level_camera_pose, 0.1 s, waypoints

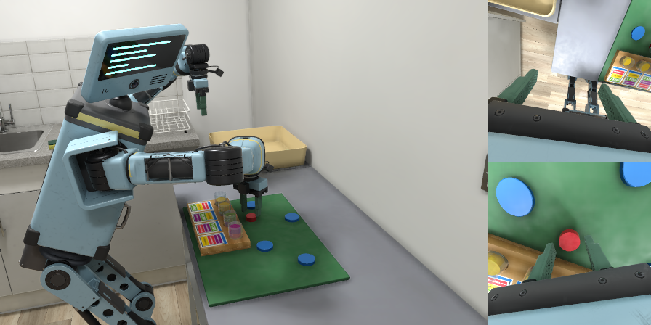R -3 671 1318, 0 100 0, 78 0 -62, 48. L -180 390 1637, 0 100 0, 25 0 -97, 100. Base. Camera 717, -1 35 94, 100 4 0
R499668579500600500578500438048 L455598659500600500525500403100 B500500500

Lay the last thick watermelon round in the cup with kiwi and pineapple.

R499671579500600501579501438048 B501499500
